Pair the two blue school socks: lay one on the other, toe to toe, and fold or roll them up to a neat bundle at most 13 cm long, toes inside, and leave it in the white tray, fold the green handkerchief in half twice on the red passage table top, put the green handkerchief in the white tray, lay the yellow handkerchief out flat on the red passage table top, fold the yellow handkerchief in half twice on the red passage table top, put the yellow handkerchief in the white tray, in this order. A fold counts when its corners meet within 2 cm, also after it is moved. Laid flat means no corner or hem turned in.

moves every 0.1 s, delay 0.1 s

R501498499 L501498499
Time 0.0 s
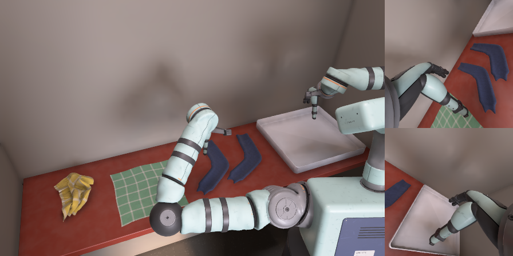C540 R602673483500600500499500600080t513490603i518589604m503590605e676625446 L504684450500600500501500400081t513510603i518411604m503410605e478676368

R501494498e498495497 L501494498e499495499
R501486497501500500500e498483491 L501486497501500500500e500484496
R502479496e497474488 L501479497e500474494
R501477497e496473488 L501478497e500471495
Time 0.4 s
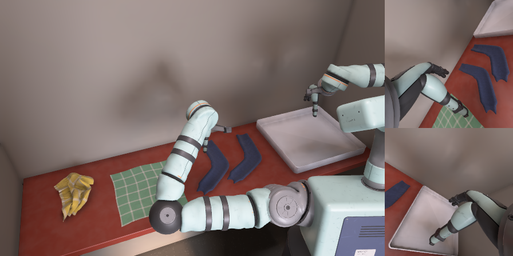C540 R602666482500600501499499600080t513490603i518589604m503590605e676617442 L504677449500600501501501400081t513510603i518411604m503410605e478669366

R501483499e495478492 L502482498e500475498
R501493502e496487496 L501490501e499484501
R501499503e498496499 L501498503499500500500e500494502
R502501502499500500500e500502501
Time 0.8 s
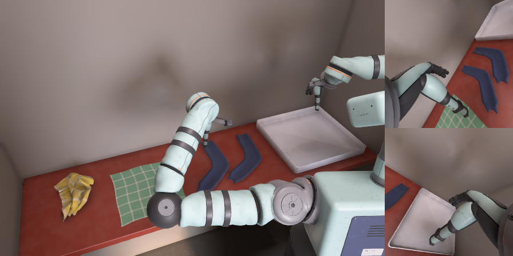C540 R602663483500600500499500600080t513490603i518589604m503590605e674611439 L504674450500600500501500400081t513510603i518411604m503410605e478662365

Re500501500
hold
hold
B500502503
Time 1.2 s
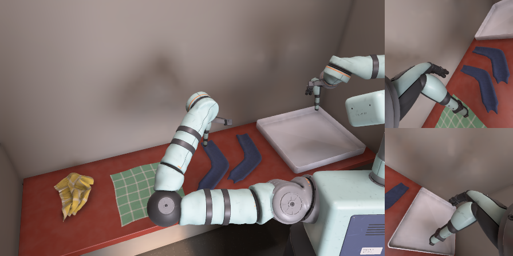C540 R602663483501600500499500600080t513490603i518589604m503590605e675611439 L504674450500600500501500400081t513510603i518411604m503410605e478662365

B499510515
B497522531
B496532546
B495540557
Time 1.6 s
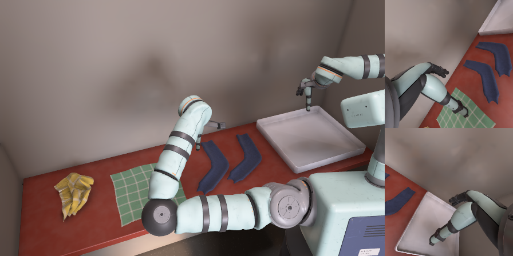C540 R584663481500600499490501599080t513490603i518589604m503590605e659611443 L490674439500600499510499400081t513510603i518411604m503410605e469662352

B494544563
B494544564
B494541559
R506498500 B495534550
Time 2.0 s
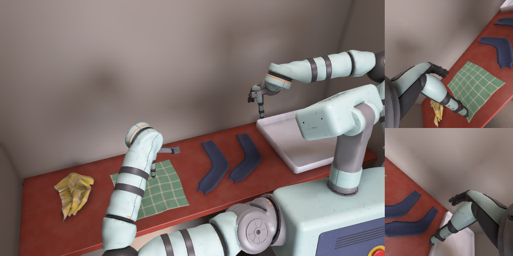C540 R540663469501600500471500596080t513490603i518589604m503590605e623611447 L455675410501600500529500404081t513510603i518411604m503410605e455662321

B497525537
R505499501500500501500 B499513520
hold
hold
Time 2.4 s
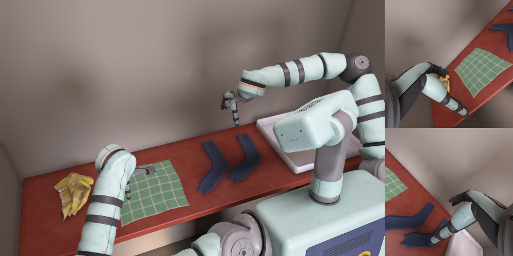C540 R526663462501600500464500593080t513490603i518589604m503590605e611611447 L446675397501600500536500407081t513510603i518411604m503410605e451662309

hold
hold
hold
hold
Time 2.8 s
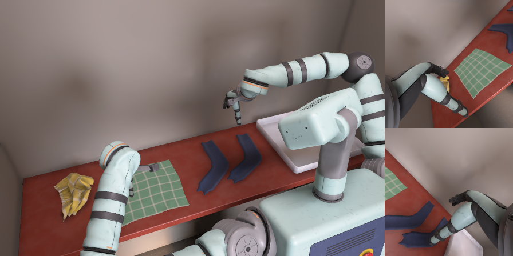C540 R527663463500600500464500593080t513490603i518589604m503590605e610611447 L447674398500600500536500407081t513510603i518411604m503410605e451662309

hold
hold
R503499500
R501499498499500501500
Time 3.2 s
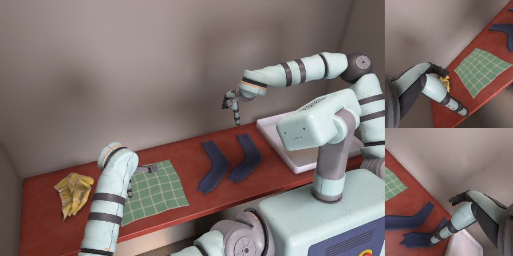C540 R527663463500600500464500593080t513490603i518589604m503590605e610611447 L447674398500600500536500407081t513510603i518411604m503410605e451662309

R498501494496502503500e499502501
R495504490491504507500e500502502
R492506486486505511500e502504505
R490507482480508514500e503506506
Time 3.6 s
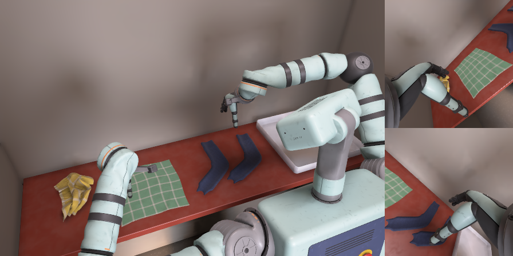C540 R524665458490599487469509594080t513490603i518589604m503590605e611612448 L446674398501600500536500407081t513510603i518411604m503410605e451662309

R488506477474511517500e505507507
R485502473469515519500e506509509
R482496470463519521500e506510510 L501498499
R481490471456524522500e508511510
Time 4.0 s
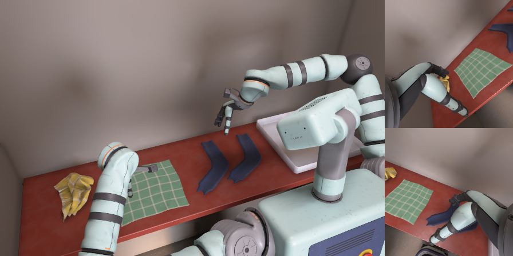C540 R515666446457576451482546587080t513490603i518589604m503590605e613615451 L446674398500600500536500407081t513510603i518411604m503410605e451662309

R480482475449529522500e509512511
R480473482443533520500e510514512
R482466494437536519500e511515512
R485464508431539517500e512516512
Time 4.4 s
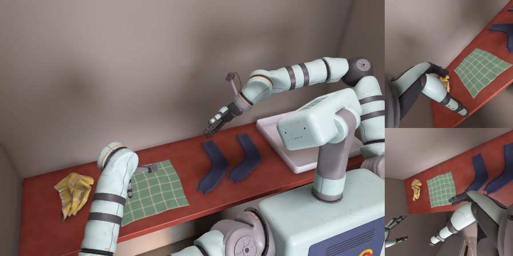C540 R504654438415507449491595528080t513490603i518589604m503590605e618620455 L446675398500600500536500407081t513510603i518411604m503410605e451662309

R490465524426541514500e512516511
R497472539423541513500
R505482552420542512500
R513495560419542512500
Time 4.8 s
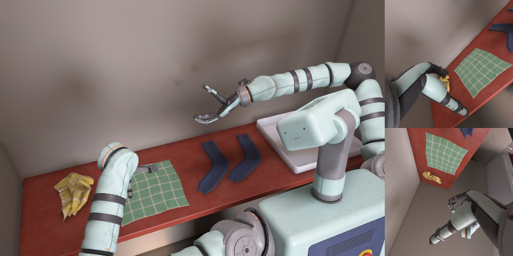C540 R502641457409473530459565436080t513490603i518589604m503590605e624626459 L446675398500600500536500407081t513510603i518411604m503410605e451663309

R521510562420542513500
R530524560423542513500e513517508
R537537554428543513500e513514506
R543544544433544513500e513513505
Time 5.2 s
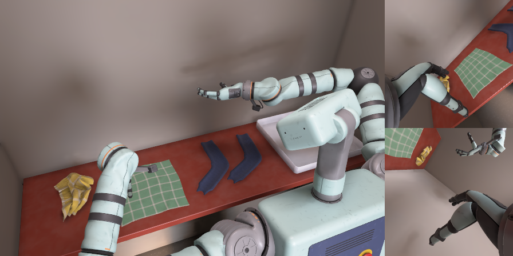C540 R515653486450534580413474457080t513490603i518589604m503590605e630633463 L446674398500600500536500407081t513510603i518411604m503410605e451662309

R546549532440544513500e511515505
R547550522447543511500e509514504
R547548512454542508500e509512503
R546542504461540505500e508507501
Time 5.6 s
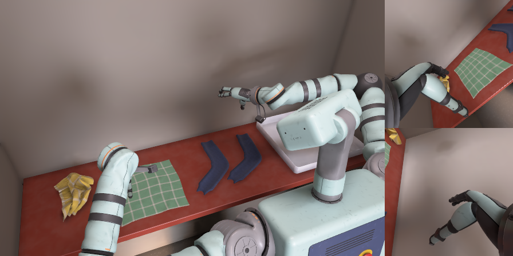C540 R536677495485586548422460548080t513490603i518589604m503590605e636639464 L446675398500600500536500407081t513510603i518411604m503410605e451663309

R543536498467536503500e507507502
R538530493474532501500e506509502
R533525492479527500500e505506501
R527519492484522499500e503505501
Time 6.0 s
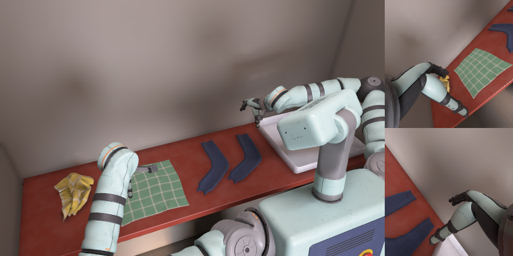C540 R553692492497599512458487590080t513490603i518589604m503590605e640642465 L446674398501600500536500407081t513510603i518411604m503410605e451662309

R521513493489516498500e503505501
R514508495493511498500e500503501
R508503496496506499500
hold
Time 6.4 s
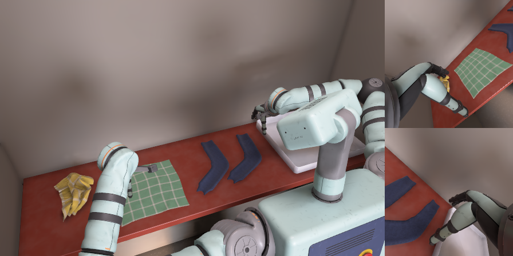C540 R560697489500600500476500597080t513490603i518589604m503590605e641643465 L446674398500600500536500407081t513510603i518411604m503410605e451662309

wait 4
R502498499
hold
R502498499
hold
hold
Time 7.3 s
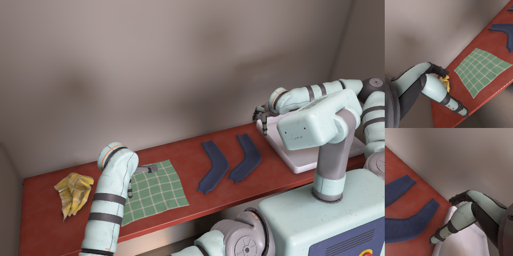C540 R560697489500600500475500597080t513490603i518589604m503590605e641643465 L446674398500600500536500407081t513510603i518411604m503410605e451662309

hold
L500500499
L499503500501500499500
L497508501502499497500e498513503
L495513503502499496500e496521506
L494518506503500494500e496525506
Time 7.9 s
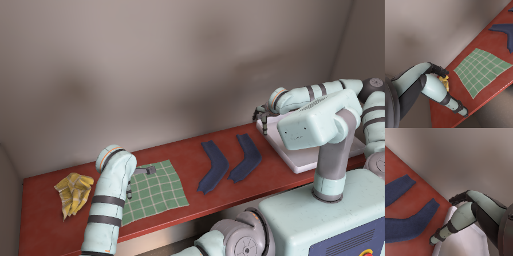C540 R560697489500600500475500597080t513490603i518589604m503590605e641643465 L445678398504600502536500407081t513510603i518411604m503410605e451668310

L496524510503501493500e497529510
L501529517504503492500e496536516
L508532525504505491500e496541522
L517535534504508491500e496542533
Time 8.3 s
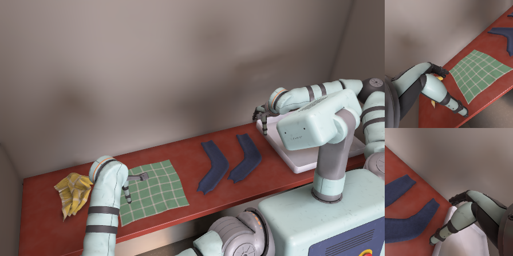C540 R560696489500600500475500597080t513490603i518589604m503590605e641643465 L444690405516599506533501406081t513510603i518411604m503410605e449683317

L528535544504511491500e496541543
L541531552503515493500e498539553
L554526557503519494500e501535562
L566519559504522497500e504527567
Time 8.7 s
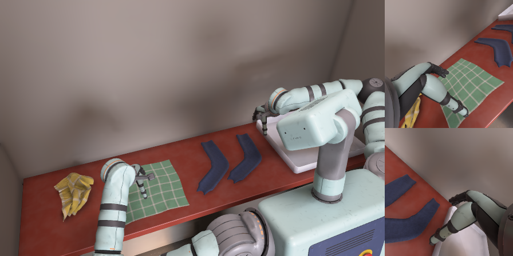C540 R560697489500600500475500597080t513490603i518589604m503590605e641643465 L459705426529596505514501401081t513510603i518411604m503410605e448700339

L577512556504524500500e508518571
L583506550504525503500e512509573
L584501541504526506500e515501571
L582498531505525508500e518493566
